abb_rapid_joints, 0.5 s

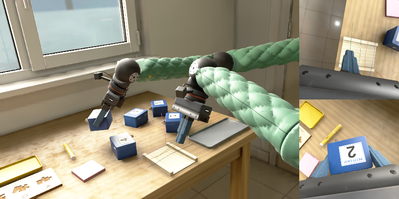R joints 82 -8 -72 51 -134 73 45, 1029 297 100, 57 14 -81, 23 -97 0, 90. L joints 73 64 -67 122 -122 105 101, 711 408 90, 32 35 -88, 77 -63 3, 0. Torso joints 495. Camera 590 1049 448, 29 -90 -33, -96 -27 -9
T_ROB_R: MoveAbsJ [82.1,-8.3,-71.5,51.1,-133.9,72.8,44.9], vmax, fine, tool0;
T_ROB_R: g_MoveTo 89.6;
T_ROB_L: MoveAbsJ [72.6,64.5,-67.4,122.0,-122.1,104.8,100.6], vmax, fine, tool0;
T_ROB_L: g_MoveTo 0.0;
Set_torso [495.4];

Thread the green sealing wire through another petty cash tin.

T_ROB_R: MoveAbsJ [79.9,-0.7,-64.5,66.3,-113.5,77.9,17.0], vmax, fine, tool0;
T_ROB_R: g_MoveTo 79.5;
T_ROB_L: MoveAbsJ [73.3,70.1,-58.1,118.2,-95.0,87.6,72.7], vmax, fine, tool0;
Set_torso [494.1];
